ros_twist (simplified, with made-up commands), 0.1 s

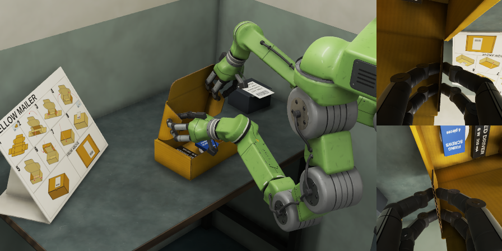R 647 -94 988, 42 2 -91, 16 98 10, 0, tips 18 -11 146, 18 1 145, -18 6 145, -18 -6 145. L 634 102 951, 95 12 -29, -16 98 -10, 0, tips 19 8 145, 18 -4 145, -18 -6 146, -18 7 146. Base. Camera -514 1202 1876, 61 -61 -50, -70 -72 3

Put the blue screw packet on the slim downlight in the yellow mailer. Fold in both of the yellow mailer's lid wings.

right_twist: {linear: {x: -0.079, y: -0.012, z: -0.056}, angular: {x: 0.00, y: -0.76, z: 0.08}}
right_gripper: {position: 0.000}
right_thumb: {thumb_x: 0.000, thumb_y: 0.000, thumb_z: 0.000}
right_index: {index_x: 0.000, index_y: 0.000, index_z: 0.000}
right_middle: {middle_x: 0.000, middle_y: 0.000, middle_z: 0.000}
right_ring: {ring_x: 0.000, ring_y: 0.000, ring_z: 0.000}
left_twist: {linear: {x: -0.042, y: 0.027, z: -0.053}, angular: {x: 0.35, y: -0.73, z: -0.43}}
left_gripper: {position: 0.000}
left_thumb: {thumb_x: 0.000, thumb_y: 0.000, thumb_z: 0.000}
left_index: {index_x: 0.000, index_y: 0.000, index_z: 0.000}
left_middle: {middle_x: 0.000, middle_y: 0.000, middle_z: 0.000}
left_ring: {ring_x: 0.000, ring_y: 0.000, ring_z: 0.000}
cmd_vel: {linear: {x: 0.000, y: 0.000}, angular: {z: 0.00}}
